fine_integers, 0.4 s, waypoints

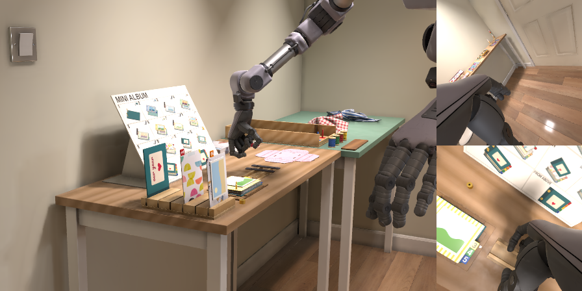R 194 -578 82, -30 57 -76, 41 -64 -65, 17, tips 16 25 108, 23 69 110, 5 44 74, -11 40 66, -27 38 59. L 593 425 239, 0 0 -100, -100 0 0, 96, tips 15 12 123, 26 -105 124, 5 -106 125, -16 -106 122, -40 -102 103. Base. Camera 1124 891 439, -47 -86 -19, -88 48 1
19356,-57781,8167,-23542,-6600,1860,1675,1553,2465,10803,2291,6903,10955,500,4377,7441,-1131,4013,6589,-2707,3770,5907,59279,42498,23925,22211,-22214,4,9600,1503,1199,12308,2592,-10544,12443,500,-10620,12530,-1612,-10634,12168,-3972,-10202,10318,0,0,0

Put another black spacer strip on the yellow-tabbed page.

17911,-59180,7673,-21366,-13249,687,1479,1557,2402,10823,2272,6509,10956,500,4375,7431,-1146,3962,6576,-2721,3800,5924,59299,42487,23917,22214,-22215,0,9600,1500,1196,12309,2592,-10541,12444,500,-10617,12530,-1612,-10634,12168,-3972,-10201,10319,-4,-27,1
